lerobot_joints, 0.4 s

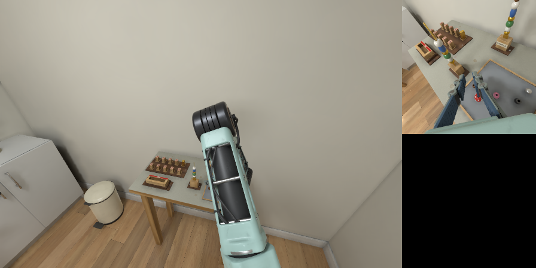R joints -3 50 -32 120 116 57 33, 575 -80 80, 63 32 -70, 45 -90 -1, 22. Torso joints 395. Base. Camera 7 112 754, 83 -21 -52, -25 -97 0
{"j1.pos": -2.8, "j2.pos": 50.0, "j3.pos": -31.8, "j4.pos": 119.9, "j5.pos": 116.2, "j6.pos": 56.6, "j7.pos": 33.5, "grip.pos": 16, "t1.pos": 394.8, "forward.pos": 0.0, "left.pos": 0.0, "turn_left.pos": 0.0}

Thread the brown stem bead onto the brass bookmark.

{"j1.pos": -0.3, "j2.pos": 54.7, "j3.pos": -30.6, "j4.pos": 118.8, "j5.pos": 119.7, "j6.pos": 60.4, "j7.pos": 29.0, "grip.pos": 16, "t1.pos": 395.0, "forward.pos": -0.1, "left.pos": 0.0, "turn_left.pos": 0.0}
